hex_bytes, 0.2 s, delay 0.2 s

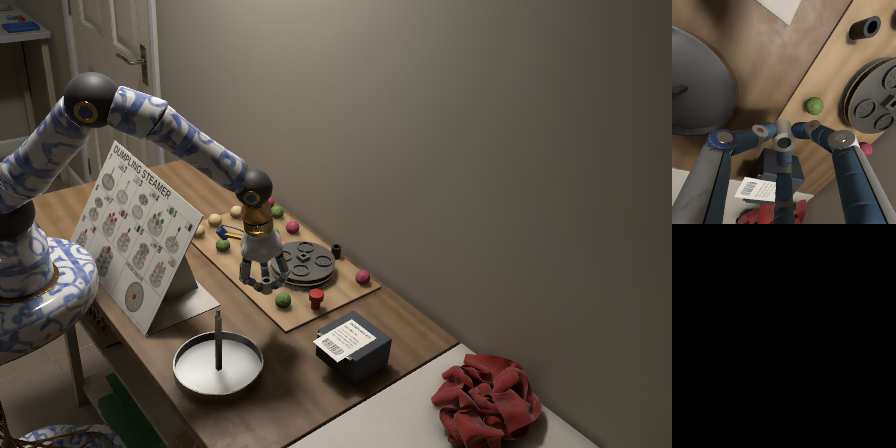R -72 869 1116, 12 99 10, 75 -16 64, 20, tips 0 -18 146, 16 9 146, -15 9 146. Base. Camera 1861, 5 53 84, 100 -9 0

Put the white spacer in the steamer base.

77866F6A0800800800F64800800800800800800800800800800800800
